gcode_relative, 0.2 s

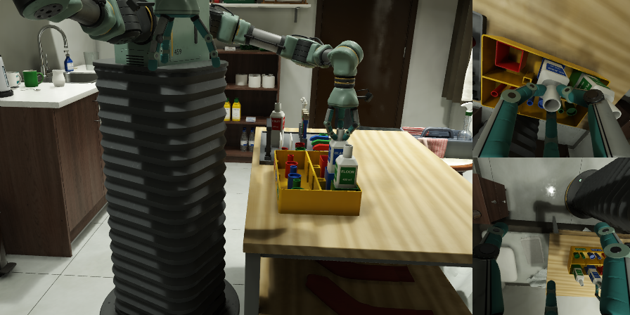R 339 -345 438, 0 0 -100, 0 100 0, 142, tips 0 -82 147, 71 41 147, -71 41 147. L 564 170 186, 1 -2 -100, 98 -22 2, 19, tips 0 18 146, 15 -8 145, -15 -8 146. Base. Camera 907 -1082 525, -47 82 -31, 87 50 1

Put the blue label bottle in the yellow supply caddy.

T2 G91 G1 X-0.1 Y-0.3 Z-11.3 A0.0 B0.0 C0.0 S3.8
T2 M100 (thumb) 0.0 5.9 5.5
T2 M100 (index) 8.0 -3.8 8.9
T2 M100 (middle) -7.6 -3.1 8.9
